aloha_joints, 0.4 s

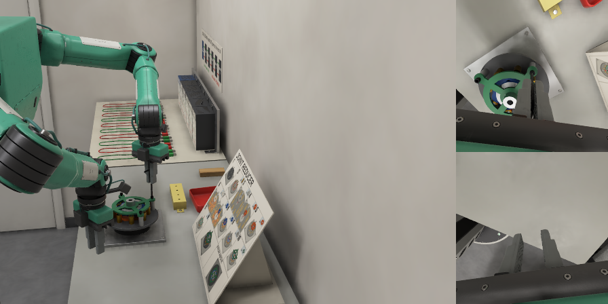R joints 81 54 -124 131 56 -64 43, 348 -239 121, -1 0 -100, 70 -72 -1, 26. L joints 77 32 -104 113 -109 75 141, 467 94 158, 0 0 -100, 83 -55 -1, 5. Torso joints 812. Base. Camera 609 -1414 843, 6 93 -37, 100 -6 1
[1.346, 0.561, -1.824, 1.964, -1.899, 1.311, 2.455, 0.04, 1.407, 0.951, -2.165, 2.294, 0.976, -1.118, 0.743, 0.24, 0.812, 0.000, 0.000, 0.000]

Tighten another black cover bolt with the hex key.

[1.349, 0.557, -1.840, 1.956, -1.901, 1.298, 2.495, 0.00, 1.406, 0.951, -2.165, 2.294, 0.977, -1.118, 0.742, 0.24, 0.812, 0.000, 0.000, 0.000]
